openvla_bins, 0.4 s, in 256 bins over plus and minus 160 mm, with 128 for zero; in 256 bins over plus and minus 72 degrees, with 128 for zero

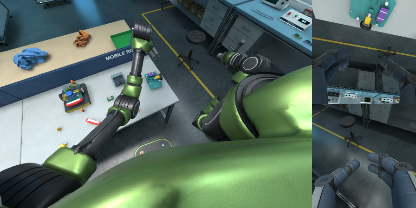R 418 -279 623, 35 -42 83, 90 39 -18, 14, tips 0 -16 146, 12 15 147, -12 14 147. L -16 -325 692, 36 21 91, -54 -75 39, 56, tips 0 38 145, 12 -36 147, -12 -36 147. Base. Camera 1633, 0 -43 -90

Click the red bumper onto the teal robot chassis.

128 128 128 128 128 128 27 128 128 128 128 128 128 128 128 128 84 170 131 131 152 68 113 128 128 128 128 128 128 128 128 128 128 128 128
